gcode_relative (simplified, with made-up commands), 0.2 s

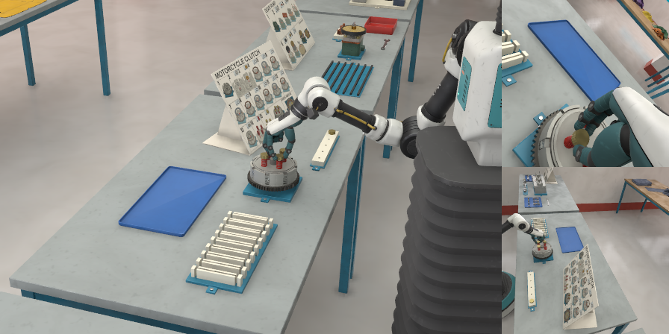R 501 -291 129, -1 1 -100, 100 7 0, 16, tips 12 29 124, 24 59 126, 6 60 125, -10 40 61, -21 40 55. Base. Camera 482 1543 1054, 5 -88 -47, -100 -6 1

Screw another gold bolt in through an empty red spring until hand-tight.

G91 G1 X0.0 Y0.1 Z0.1 A0.0 B0.0 C-23.0 S1.5
M100 (thumb) 1.0 -0.3 -0.3
M100 (ring) 0.1 -0.2 -2.6
M100 (little) -0.5 -0.2 -1.5
